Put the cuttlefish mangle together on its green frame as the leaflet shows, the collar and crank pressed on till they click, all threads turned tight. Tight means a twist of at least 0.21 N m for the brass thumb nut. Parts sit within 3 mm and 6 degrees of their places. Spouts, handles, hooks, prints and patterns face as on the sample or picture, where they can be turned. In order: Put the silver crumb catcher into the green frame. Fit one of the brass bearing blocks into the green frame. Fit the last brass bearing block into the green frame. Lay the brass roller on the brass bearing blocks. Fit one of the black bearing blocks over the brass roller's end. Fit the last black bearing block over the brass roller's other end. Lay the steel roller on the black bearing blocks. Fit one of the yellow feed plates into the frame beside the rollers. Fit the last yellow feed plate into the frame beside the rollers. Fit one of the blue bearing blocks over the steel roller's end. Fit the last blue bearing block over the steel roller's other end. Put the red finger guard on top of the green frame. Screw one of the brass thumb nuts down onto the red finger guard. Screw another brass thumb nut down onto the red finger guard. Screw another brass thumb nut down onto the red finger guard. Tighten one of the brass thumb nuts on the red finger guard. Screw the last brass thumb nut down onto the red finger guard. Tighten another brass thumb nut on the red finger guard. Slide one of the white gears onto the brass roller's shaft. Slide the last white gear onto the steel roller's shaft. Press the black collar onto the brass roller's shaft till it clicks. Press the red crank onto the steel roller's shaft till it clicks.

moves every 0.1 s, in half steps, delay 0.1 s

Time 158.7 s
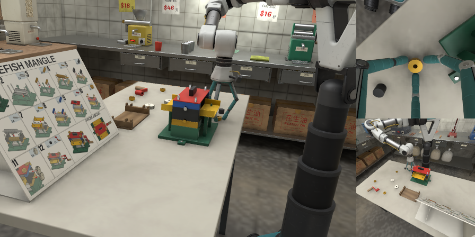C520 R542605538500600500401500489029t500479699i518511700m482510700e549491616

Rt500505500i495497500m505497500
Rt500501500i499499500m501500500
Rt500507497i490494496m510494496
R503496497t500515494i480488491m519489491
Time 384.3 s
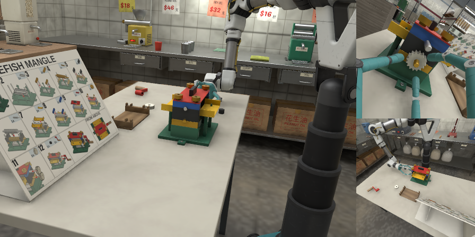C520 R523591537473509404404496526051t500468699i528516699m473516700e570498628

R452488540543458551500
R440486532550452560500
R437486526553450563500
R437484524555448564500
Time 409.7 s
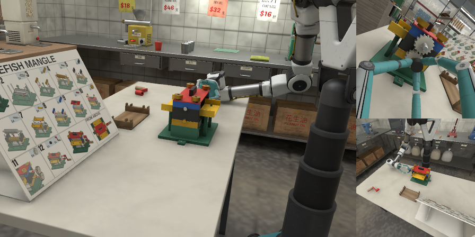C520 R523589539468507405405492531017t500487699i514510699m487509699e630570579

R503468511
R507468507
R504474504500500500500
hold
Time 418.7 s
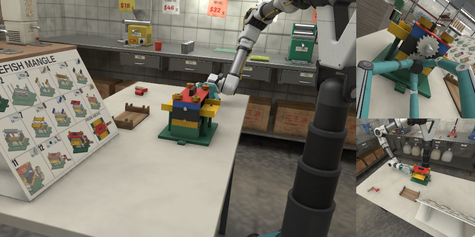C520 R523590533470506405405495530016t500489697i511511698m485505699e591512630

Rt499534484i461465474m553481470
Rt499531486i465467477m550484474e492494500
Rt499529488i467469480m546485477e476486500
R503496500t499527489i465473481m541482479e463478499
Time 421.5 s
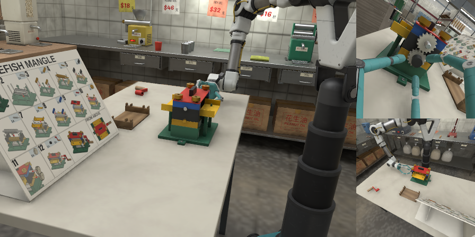C520 R524591542471507405405492529044t500471699i524515699m475514699e576500629

R439486583550468555500
R420484584565460568500
R410482586574454576500
R407482586577452579500
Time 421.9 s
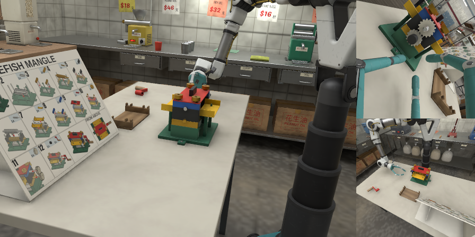C520 R512590557485533407413451497044t500472699i524515699m475514699e573488630

R404482586575448578500
R404482586574442576500
R403482584569432572500
R403484584565424565500
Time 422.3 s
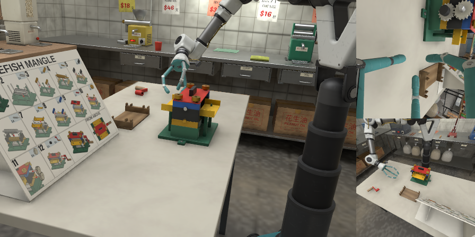C520 R495590574491566426455431444044t500472699i524515699m475514699e572482629

R408488581560420553500
R414492581555420543500e458610472
R421494577554420533500e437602456
R422492570552416529500
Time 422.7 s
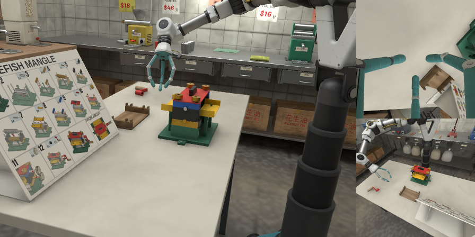C520 R479590590499586449509449415044t500472699i524515699m475514699e566499626

R420490565552414523500
R423492565555410521500
R422492567556406522500
R430504561552414521500
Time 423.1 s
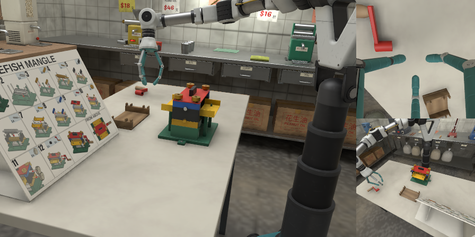C520 R464589604505598480561481423044t500472699i524515699m475514699e551506614

R445518550542430517500
R470528532527456509500
R489528515514478505500
R500518503
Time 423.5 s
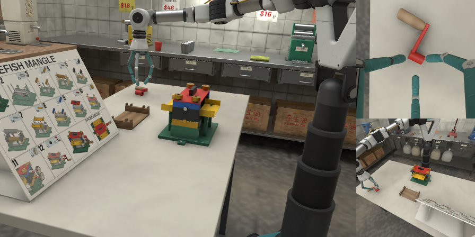C520 R456594613501600499584498445044t500472699i524515699m475514699e545507609

hold
hold
hold
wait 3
R507496498
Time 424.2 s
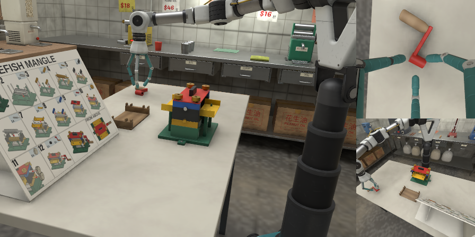C520 R456595613501600500584500446044t500472699i524515699m475514699e545507609

hold
hold
hold
hold
R503506497
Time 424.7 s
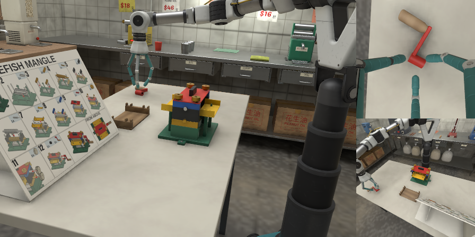C520 R456595613501600500584500446044t500472699i524515699m475514699e545507610

R504514496
R504526496
R504532496
R504532496
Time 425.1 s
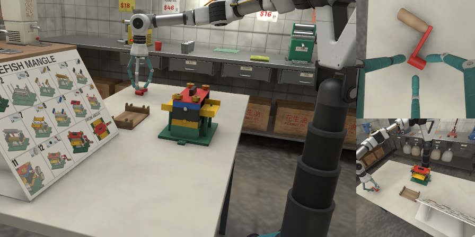C520 R456600613501600500584499446044t500472699i524515699m475514699e545509608

R504526496
R504514498
hold
hold
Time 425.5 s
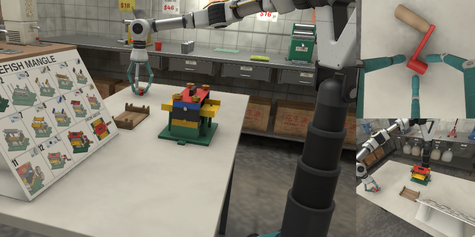C520 R456604612501600500584499446044t500472699i524515699m475514699e545511607

hold
R503498497t500502500i498498500m502499500
Rt500504500i496497500m504498500
R503500497m504498500
Rt500504500i496498500m504498500
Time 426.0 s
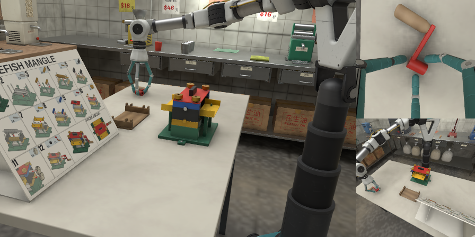C520 R456604612501600500584500446036t500475699i521512699m479512699e544511607

Rt500504500i496498500m504498500
R504496498t500504500i496498500m504498500
Rt500504500i496498500m504498500
Rt500499500i501500500m504498500
Rt500504499i494496498m507496498
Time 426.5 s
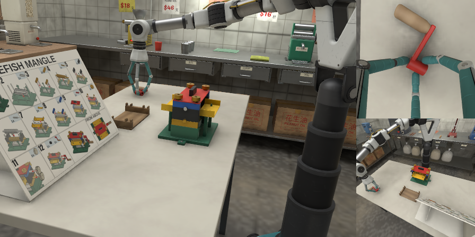C520 R456604612501600500584500446028t500479699i518510700m483510700e544511607

R504494498t500515495i480489492m519489492
R504484498t500520494i475486490m523486490
R508474494500502500500t500517494m523487490
R523462478500512497500i476488490m523487490
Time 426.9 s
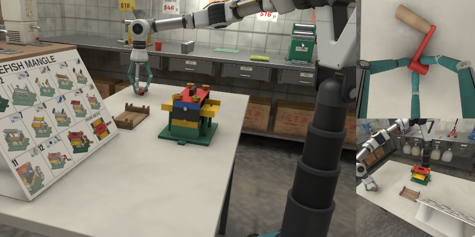C520 R457602612501600500584499446021t500484698i515507698m485508698e545510608

R542454457500522494500t500515495m524487490
R567452431500536489500t500516494i474488489m526486489
R586454410499546483500t500519493i470486487m529484487
R598456397499554480500t500521492i467484485m532482485
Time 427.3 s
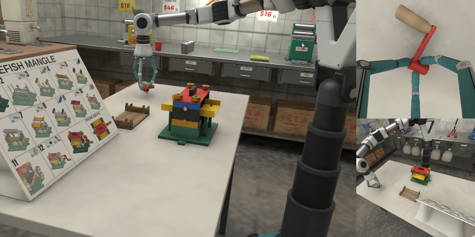C520 R467595602506600499572495431020t500485697i515508698m486508698e550506614

R605456393498558479500m532483484
R606456391498558479500
R606456391498558479500m533484484
R606458391498560479500
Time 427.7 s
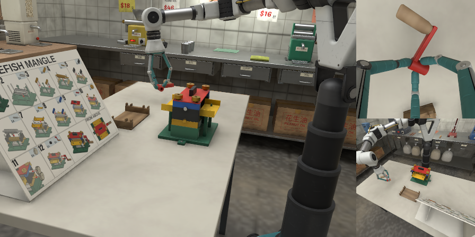C520 R486588583517598495542488410019t500485697i515508698m486507698e556502619

R606458391496560477500
R608458390496560477500
R606456391496558477500i467485485m533485485
R605458393498558479500
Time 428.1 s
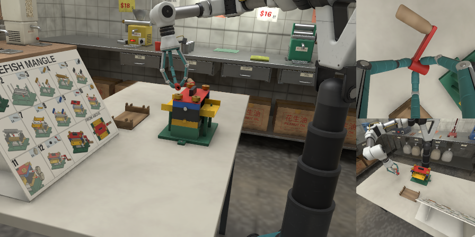C520 R505581563525596486505484401019t500485697i515508698m486508698e560498622

R602460398498556479500
R590472412498550482500
R572488428497540486500i466485484
R546506453497526489500
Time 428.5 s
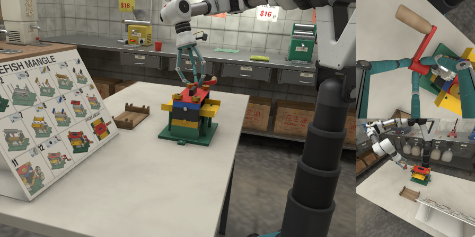C520 R522576546529593477473485405019t500485697i515508698m486508698e563495625

R525518476
R508514491
hold
R501500499t500519493i466486484m534486485
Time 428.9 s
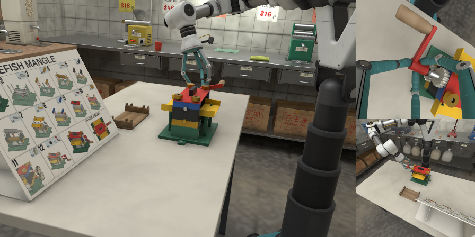C520 R525578543531592475468485407019t500486697i515508698m486508698e564496625

hold
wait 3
R500498497i465486483m534486484
hold
hold
